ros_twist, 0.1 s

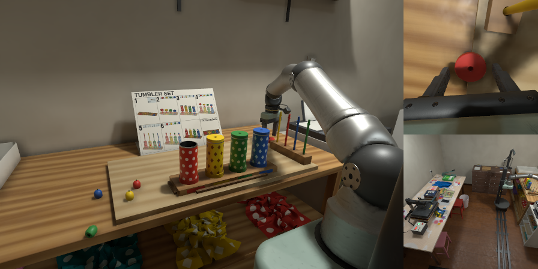R 671 -312 52, 0 0 -100, -21 98 0, 75. Base. Camera -148 447 419, 86 -40 -33, -42 -91 1

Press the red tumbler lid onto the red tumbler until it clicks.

twist: {linear: {x: -0.003, y: 0.001, z: -0.043}, angular: {x: 0.00, y: 0.00, z: 0.00}}
gripper: {position: 0.075}
cmd_vel: {linear: {x: 0.000, y: 0.000}, angular: {z: 0.00}}
